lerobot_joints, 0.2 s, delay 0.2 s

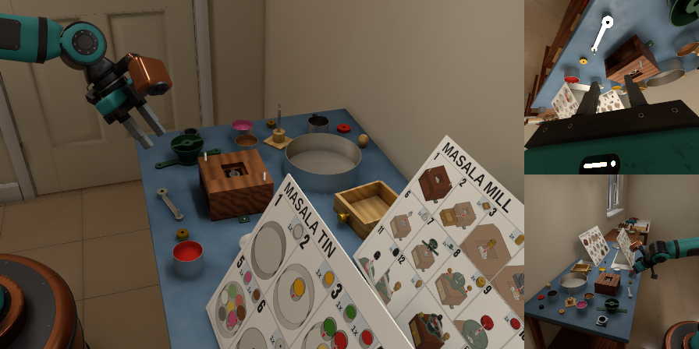R joints 3 -19 125 -31 49 55, 544 -109 172, 44 -41 -80, 68 73 0, 45. Camera 364 -1056 747, 34 74 -58, 91 -41 1
{"j1.pos": 2.7, "j2.pos": -19.5, "j3.pos": 125.1, "j4.pos": -30.6, "j5.pos": 49.1, "j6.pos": 55.1, "grip.pos": 41}

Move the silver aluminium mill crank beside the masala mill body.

{"j1.pos": -3.2, "j2.pos": -15.6, "j3.pos": 133.0, "j4.pos": -46.9, "j5.pos": 47.0, "j6.pos": 83.2, "grip.pos": 41}
